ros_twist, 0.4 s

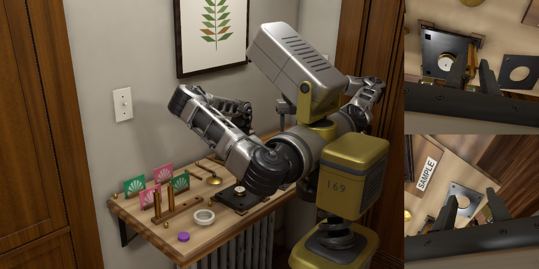R 319 -340 183, 0 0 -100, -71 -70 0, 48. L 356 -72 116, 0 0 -100, -5 -100 0, 26. Base. Camera -369 841 702, 66 -66 -37, -71 -70 -2

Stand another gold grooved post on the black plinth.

right_twist: {linear: {x: 0.000, y: 0.000, z: 0.000}, angular: {x: 0.00, y: 0.00, z: 0.00}}
right_gripper: {position: 0.048}
left_twist: {linear: {x: 0.021, y: 0.092, z: 0.110}, angular: {x: 0.00, y: -0.01, z: 0.00}}
left_gripper: {position: 0.030}
cmd_vel: {linear: {x: 0.000, y: 0.000}, angular: {z: 0.000}}
